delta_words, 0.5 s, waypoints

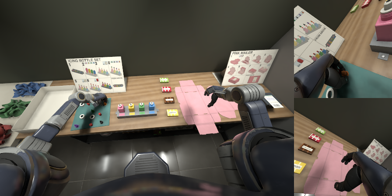R 372 493 334, 0 100 0, 18 0 98, 68, tips 15 5 125, 24 88 125, 6 89 125, -10 41 66, -21 39 60. L -349 689 429, 0 100 0, -48 0 -88, 7, tips 15 -31 124, 16 -61 126, 6 -44 74, -10 -40 67, -21 -39 59. Base. Camera 710, 0 82 57, 100 0 0

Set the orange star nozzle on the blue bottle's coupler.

R right 0 close 1t500500500i500500500m500500500r500500500l500500500 L up 1 close 7t501489497i501510496m500500495r500500495l501500496 B500500500
